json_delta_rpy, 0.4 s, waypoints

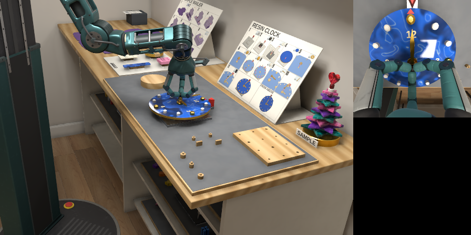R 459 190 917, 0 0 -100, 28 -96 0, 7, tips 0 -11 136, 10 6 136, -10 6 136. Base. Camera 901 -996 1467, -32 84 -45, 93 37 4

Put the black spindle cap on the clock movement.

{"arm": {"position": {"x": -0.5, "y": -0.9, "z": 1.0}, "rotation": {"roll": 0.0, "pitch": -0.1, "yaw": 0.0}, "grip": 0.03, "thumb": {"thumb_x": 0.0, "thumb_y": -0.5, "thumb_z": 0.5}}}
